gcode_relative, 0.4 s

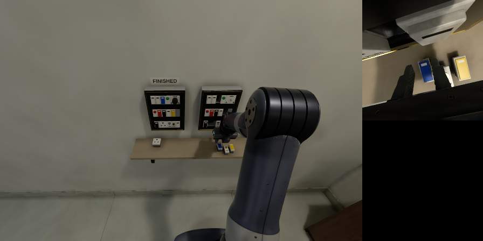R 561 -76 865, 35 0 -94, 0 -100 0, 31. Base. Camera 26 152 1459, 77 -1 -64, -2 -100 0

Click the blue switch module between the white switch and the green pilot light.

G91 G1 X0.8 Y-0.2 Z-4.9
